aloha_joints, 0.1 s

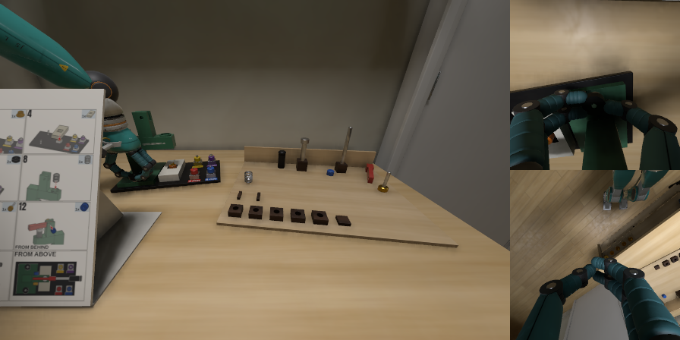R joints 98 91 -54 126 118 -102 -28, 332 -272 337, 0 1 -100, 0 100 1, 0, tips 0 -7 145, 12 3 146, -12 3 146. L joints 42 107 -71 98 -80 44 129, 319 593 29, 6 5 -100, -58 82 1, 19, tips 0 19 129, 12 -18 131, -12 -16 130. Torso joints 468. Base. Head 37 26. Camera 181 56 268, 72 54 -44, 60 -80 0
[0.733, 1.859, -1.232, 1.712, -1.392, 0.777, 2.243, 0.15, 0.000, 0.019, 0.129, 0.012, -0.018, 0.131, -0.012, -0.016, 0.130, 1.708, 1.595, -0.940, 2.192, 2.064, -1.772, -0.488, 0.00, 0.000, -0.007, 0.145, 0.012, 0.003, 0.146, -0.012, 0.003, 0.146, 0.468, 0.000, 0.000, 0.000, 0.644, 0.454]

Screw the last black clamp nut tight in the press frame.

[0.727, 1.866, -1.228, 1.715, -1.376, 0.770, 2.130, 0.03, 0.000, 0.004, 0.120, 0.012, -0.004, 0.123, -0.012, -0.004, 0.123, 1.706, 1.597, -0.940, 2.194, 2.064, -1.770, -0.490, 0.00, 0.000, -0.006, 0.145, 0.012, 0.002, 0.146, -0.012, 0.002, 0.146, 0.468, 0.000, 0.000, 0.000, 0.644, 0.454]
